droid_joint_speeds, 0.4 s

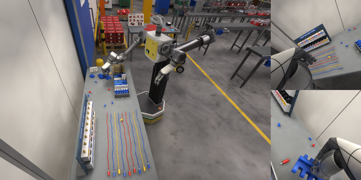R joints 41 16 -36 104 14 -95 44, 673 -55 155, 1 0 -100, 99 12 1, 0, tips 17 40 134, 18 59 135, 7 48 71, -11 45 63. L joints 49 140 -54 132 114 -36 15, 405 539 403, 0 0 -100, -100 0 0, 104, tips 9 10 133, 25 -112 135, 6 -113 135, -11 -113 131. Torso joints 817. Base. Camera 1055 1142 1066, -41 -61 -68, -86 51 5

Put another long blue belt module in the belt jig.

[-0.06, 0.09, -0.03, 0.22, 0.39, 0.18, -0.47, 1.00, 0.000, 0.006, -0.004, 0.003, -0.009, -0.005, 0.000, 0.002, -0.005, 0.000, 0.003, -0.006, 0.00, 0.00, 0.00, 0.00, 0.00, 0.00, 0.00, 0.00, 0.000, 0.000, 0.000, 0.000, 0.000, 0.000, 0.000, 0.000, 0.000, 0.000, 0.000, 0.000, 0.000, 0.000, 0.000, 0.000]
